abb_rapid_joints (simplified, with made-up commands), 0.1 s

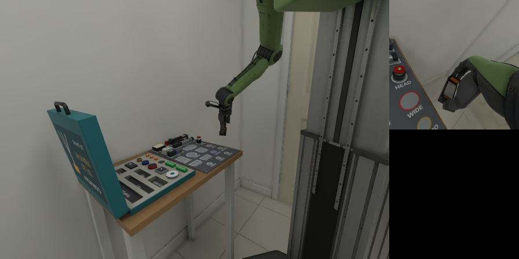R joints -42 40 99 -80 135, 107 -491 891, -1 -7 -100, -40 -91 7, 69, tips 16 5 124, 23 89 125, 6 89 125, -10 43 56. Torso joints 931. Base. Camera 429 399 1159, -17 -95 -27, -98 20 -6
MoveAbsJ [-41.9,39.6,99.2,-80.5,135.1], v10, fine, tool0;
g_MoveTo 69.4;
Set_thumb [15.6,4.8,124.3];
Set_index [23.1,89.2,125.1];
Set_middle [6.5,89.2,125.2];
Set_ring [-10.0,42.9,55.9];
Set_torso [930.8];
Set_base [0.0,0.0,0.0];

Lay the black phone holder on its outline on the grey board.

MoveAbsJ [-31.4,36.9,95.1,-88.1,132.6], v500, fine, tool0;
g_MoveTo 54.9;
Set_thumb [15.3,17.9,124.2];
Set_index [21.9,83.2,125.1];
Set_middle [6.4,82.0,124.8];
Set_ring [-10.0,43.4,55.9];
